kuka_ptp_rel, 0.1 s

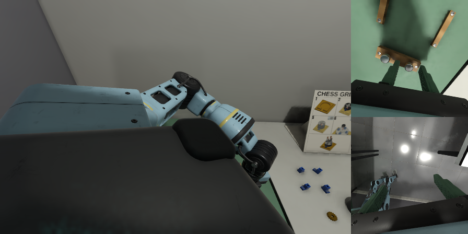R joints 17 116 10 99 118 -98 13, 351 -508 433, 0 0 -100, 0 -100 0, 110. L joints 89 51 -103 110 -109 71 -40, 403 246 43, 0 0 -100, 97 -24 0, 46. Torso joints 490. Base. Head 70 40. Camera 79 80 623, 26 72 -64, 94 -34 0

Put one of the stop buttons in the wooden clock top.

R: PTP_REL {A1 -0.08, A2 0.03, A3 0.03, A4 -0.03, A5 0.02, A6 0.03, A7 -0.01}
L: PTP_REL {A1 -0.34, A2 -0.20, A3 -0.09, A4 -0.44, A5 -0.23, A6 -0.33, A7 -0.10}
